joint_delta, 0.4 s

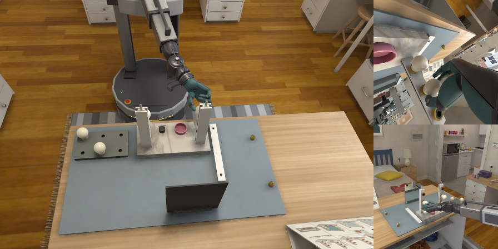R joints -17 77 129 -93 17 -26, 803 268 162, 100 2 7, 1 89 -46, 45, tips 15 16 122, 23 81 123, 6 72 122, -9 31 78, -18 32 70. Torso joints 638. Base. Camera 1414 148 973, -56 6 -83, 4 100 5

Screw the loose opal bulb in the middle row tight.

R511451511992632311476t503536488i498480497m499478492r500498493l502499493 B500500500
